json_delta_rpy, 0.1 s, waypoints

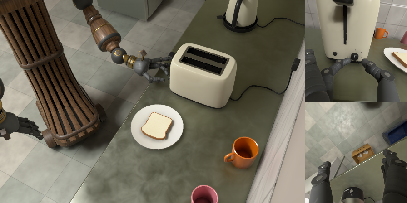R 699 -236 254, 0 0 -100, 0 100 0, 126, tips 0 -75 145, 23 74 147, 0 74 147, -23 74 147. L 580 412 43, 84 51 -16, 53 -85 4, 26, tips 0 22 145, 23 -99 132, 0 -22 146, -23 -99 132. Camera 1395 -89 1150, -52 28 -80, 53 85 -5

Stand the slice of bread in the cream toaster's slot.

{"right": {"position": {"x": -0.3, "y": -0.3, "z": 0.4}, "rotation": {"roll": 0.0, "pitch": -0.1, "yaw": 0.0}}, "left": {"position": {"x": -12.2, "y": -18.2, "z": 6.6}, "rotation": {"roll": 1.2, "pitch": -1.5, "yaw": -3.3}, "grip": 0.23, "thumb": {"thumb_x": 0.0, "thumb_y": 3.1, "thumb_z": -0.1}, "index": {"index_x": 0.0, "index_y": -2.3, "index_z": -2.2}, "middle": {"middle_x": 0.0, "middle_y": -2.1, "middle_z": 0.0}, "ring": {"ring_x": 0.0, "ring_y": -2.3, "ring_z": -2.2}}}
